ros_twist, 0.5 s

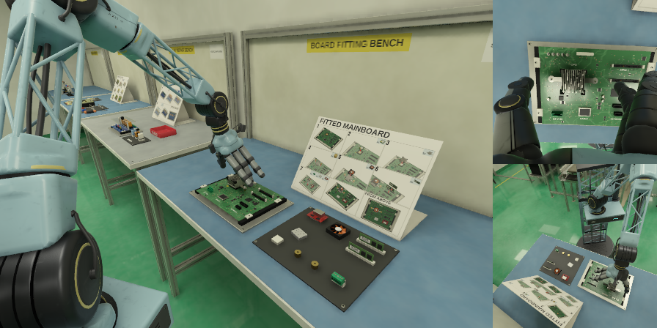R 752 -32 89, 24 -14 -96, -54 -84 -1, 149, tips 0 -88 176, 30 119 162, 0 84 178, -30 124 158. Base. Camera -105 -378 527, 86 30 -41, 31 -95 -5

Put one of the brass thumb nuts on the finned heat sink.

twist: {linear: {x: -0.049, y: -0.045, z: 0.010}, angular: {x: 0.08, y: -0.07, z: 0.11}}
gripper: {position: 0.115}
thumb: {thumb_x: 0.000, thumb_y: 0.023, thumb_z: -0.001}
index: {index_x: 0.000, index_y: 0.000, index_z: 0.000}
middle: {middle_x: 0.000, middle_y: -0.033, middle_z: -0.001}
ring: {ring_x: 0.000, ring_y: 0.000, ring_z: 0.000}
cmd_vel: {linear: {x: 0.000, y: 0.000}, angular: {z: 0.000}}
